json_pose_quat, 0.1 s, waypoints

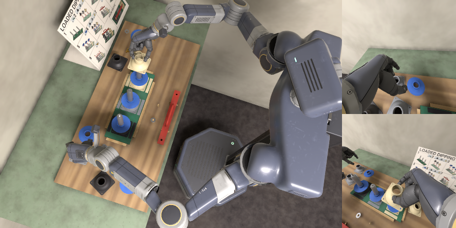R 587 -118 269, -6 49 -87, 99 11 -1, 20, tips 15 23 124, 16 70 125, 6 45 63, -10 43 56, -22 42 51. L 700 269 155, 23 -44 -87, -89 -46 0, 35, tips 15 -12 124, 14 -81 125, 6 -43 74, -10 -40 66, -21 -39 59. Base. Camera 378 457 1343, 1 -34 -94, -95 -30 10
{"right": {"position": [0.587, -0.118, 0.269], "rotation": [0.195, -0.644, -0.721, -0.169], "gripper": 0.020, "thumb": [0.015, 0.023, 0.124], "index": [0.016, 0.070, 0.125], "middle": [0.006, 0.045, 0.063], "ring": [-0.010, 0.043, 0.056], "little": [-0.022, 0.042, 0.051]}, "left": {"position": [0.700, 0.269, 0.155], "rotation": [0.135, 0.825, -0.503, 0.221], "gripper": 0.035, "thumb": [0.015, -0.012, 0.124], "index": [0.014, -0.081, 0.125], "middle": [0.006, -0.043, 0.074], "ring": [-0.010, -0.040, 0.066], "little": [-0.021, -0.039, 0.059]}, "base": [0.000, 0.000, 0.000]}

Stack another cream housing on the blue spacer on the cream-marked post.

{"right": {"position": [0.589, -0.119, 0.268], "rotation": [0.193, -0.645, -0.720, -0.170], "gripper": 0.005, "thumb": [0.016, 0.039, 0.121], "index": [0.018, 0.053, 0.121], "middle": [0.006, 0.045, 0.062]}, "left": {"position": [0.711, 0.297, 0.123], "rotation": [0.133, 0.826, -0.501, 0.222], "index": [0.015, -0.081, 0.125], "ring": [-0.010, -0.040, 0.065]}, "base": [0.000, 0.001, 0.000]}
